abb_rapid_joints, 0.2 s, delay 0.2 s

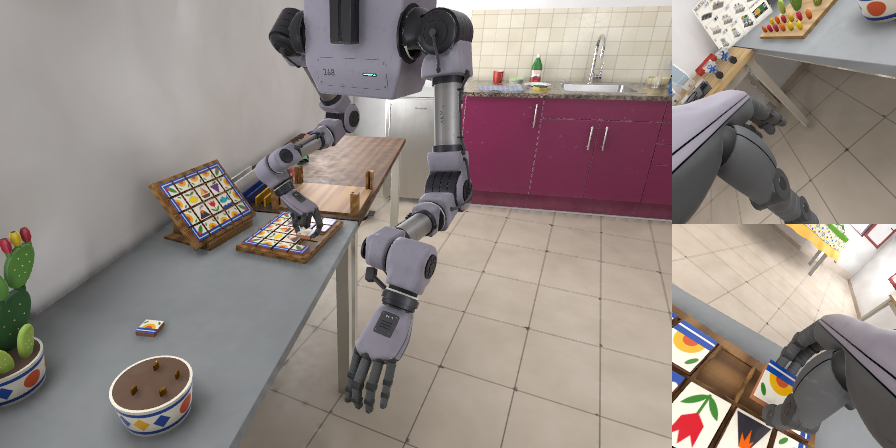R joints -45 -1 127 34 -92 -106, 77 -172 64, 0 0 -100, -23 97 0, 43, tips 15 17 125, 23 75 125, 5 75 125, -12 42 56, -28 39 51. L joints 6 11 86 11 -55 -1, 518 346 83, 0 0 -100, -100 0 0, 96, tips 15 12 123, 26 -105 124, 5 -106 125, -16 -106 122, -40 -102 103. Torso joints 570. Base. Camera 1064 680 676, -73 -55 -41, -59 81 -2
T_ROB_R: MoveAbsJ [-44.7,-1.5,127.1,34.5,-92.4,-105.7], vmax, fine, tool0;
T_ROB_R: g_MoveTo 43.2;
T_ROB_R: Set_thumb [14.6,16.9,124.5];
T_ROB_R: Set_index [23.0,75.0,125.5];
T_ROB_R: Set_middle [5.0,75.1,125.1];
T_ROB_R: Set_ring [-11.7,42.0,56.5];
T_ROB_R: Set_little [-27.6,39.4,51.4];
T_ROB_L: MoveAbsJ [5.8,11.0,85.9,11.5,-54.7,-0.9], vmax, fine, tool0;
T_ROB_L: g_MoveTo 96.0;
T_ROB_L: Set_thumb [15.0,12.0,123.1];
T_ROB_L: Set_index [25.9,-105.4,124.4];
T_ROB_L: Set_middle [5.0,-106.2,125.3];
T_ROB_L: Set_ring [-16.1,-106.3,121.7];
T_ROB_L: Set_little [-39.7,-102.0,103.2];
Set_torso [569.7];
Set_base [0.0,0.0,0.0];

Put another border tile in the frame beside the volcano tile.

T_ROB_R: MoveAbsJ [-44.6,-8.3,123.5,23.0,-89.0,-111.1], vmax, fine, tool0;
T_ROB_R: g_MoveTo 44.3;
T_ROB_R: Set_thumb [14.6,15.8,124.5];
T_ROB_R: Set_index [23.0,76.1,125.5];
T_ROB_R: Set_middle [5.0,76.1,125.1];
T_ROB_R: Set_ring [-11.7,41.5,56.6];
T_ROB_R: Set_little [-27.6,39.5,51.3];
T_ROB_L: MoveAbsJ [5.8,10.8,85.9,11.3,-54.7,-0.9], vmax, fine, tool0;
